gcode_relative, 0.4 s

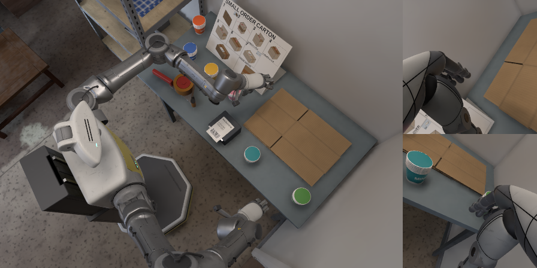R 411 -454 160, 0 0 -100, 100 0 0, 104, tips 9 -10 133, 25 112 135, 7 113 135, -11 113 131. L 747 -59 205, 22 4 -97, -93 31 -20, 104, tips 9 10 133, 25 -112 135, 6 -113 135, -11 -113 131. Base. Camera 284 -457 1374, 12 30 -95, 83 -55 -7

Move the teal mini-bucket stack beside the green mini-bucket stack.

T2 G91 G1 X-24.7 Y7.6 Z-11.3 A-2.6 B10.4 C9.5 S103.7
